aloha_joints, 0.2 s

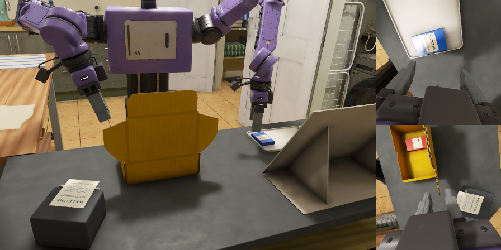R joints 108 28 69 59 -24 -98 -42, 635 -165 224, -2 31 -95, 99 12 2, 30. L joints 147 36 5 114 -38 -49 111, 450 327 86, 0 -1 -100, 95 -31 0, 91. Torso joints 791. Base. Camera 1360 -107 521, -89 19 -42, 20 98 3
[2.560, 0.623, 0.087, 1.986, -0.671, -0.862, 1.933, 0.97, 1.888, 0.495, 1.212, 1.026, -0.416, -1.702, -0.727, 0.32, 0.791, 0.000, 0.000, 0.000]

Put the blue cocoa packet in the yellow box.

[2.614, 0.608, -0.060, 1.990, -0.605, -0.802, 2.132, 0.97, 1.888, 0.495, 1.212, 1.024, -0.416, -1.704, -0.728, 0.32, 0.791, 0.000, 0.000, 0.000]
